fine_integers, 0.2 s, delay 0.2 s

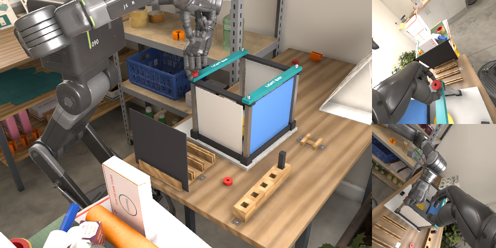R 470 -76 1227, 3 9 -100, 17 98 9, 23, tips 15 28 125, 24 66 126, 7 66 126, -10 40 66, -22 39 59. L 418 5 1069, 0 1 -100, 1 100 1, 18, tips 15 -24 124, 15 -71 125, 6 -43 74, -10 -40 66, -21 -39 60. Base. Camera 918 -1007 1629, -39 73 -56, 90 44 -5
46957,-7599,122683,2602,31020,1448,2301,1453,2759,12489,2418,6559,12585,652,6561,12556,-966,3994,6596,-2169,3900,5924,41809,544,106876,104,31405,204,1788,1493,-2417,12428,1497,-7106,12501,618,-4303,7411,-1013,-4044,6589,-2108,-3874,5983,0,0,0

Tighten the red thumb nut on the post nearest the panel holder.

46949,-7594,122684,2600,31021,1448,2300,1462,2736,12493,2416,6514,12584,649,6517,12553,-974,4064,6511,-2135,3940,5885,41801,578,106805,98,31405,200,2002,1531,-2176,12510,1548,-7091,12574,618,-4403,7411,-1013,-3994,6619,-2107,-3973,5983,-10,2,6
